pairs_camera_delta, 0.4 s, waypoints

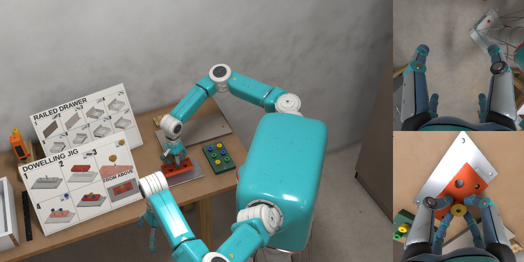R -90 127 1999, 5 71 71, -31 -66 68, 33, tips 0 -24 124, 22 0 124, 0 23 124, -23 0 123. L -107 303 1423, 5 71 70, 32 -68 66, 126, tips 0 73 123, 73 0 123, 0 -73 123, -73 0 123. Base. Camera 1560, -5 -71 -70

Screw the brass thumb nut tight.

R: position x=+0 y=+0 z=-1 rotation rx=-2.7 ry=-38.8 rz=-38.7 grip=+4 thumb thumb_x=+0 thumb_y=-1 thumb_z=-1 index index_x=+3 index_y=+0 index_z=-1 middle middle_x=+0 middle_y=+2 middle_z=+0 ring ring_x=-2 ring_y=+0 ring_z=+0 | L: position x=+0 y=+0 z=+0 | base forward=+0 left=+0 turn_left=+0.0
